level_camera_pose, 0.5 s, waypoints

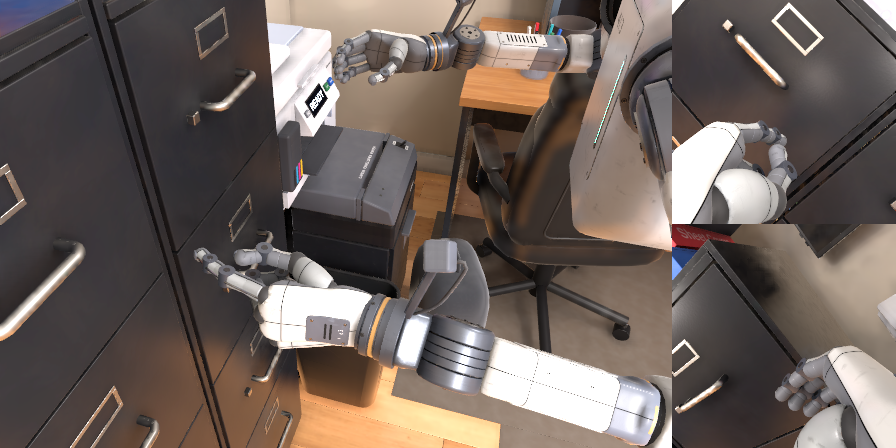R 33 364 818, -56 15 -81, -82 -20 53, 48, tips 15 15 125, 21 78 126, 4 78 125, -12 79 122, -27 76 109. L -80 383 411, -50 4 87, 86 11 49, 0, tips 33 -78 95, 29 -110 121, 5 -41 64, -10 -38 59, -22 -37 54. Camera 762, 0 64 76, 100 1 0
R508591455444515419418480553048t500500500i500500500m500500500r500500500l500500500 L480596353450504587586511549000t500500500i500500500m500500500r500500500l500500500

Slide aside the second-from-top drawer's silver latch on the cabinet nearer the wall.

R497607441434536435426458552033t500508499i500491499m500494499r500494500l500499500 L477614363455527585589520541000t500499499m500500501r501500500l500500501
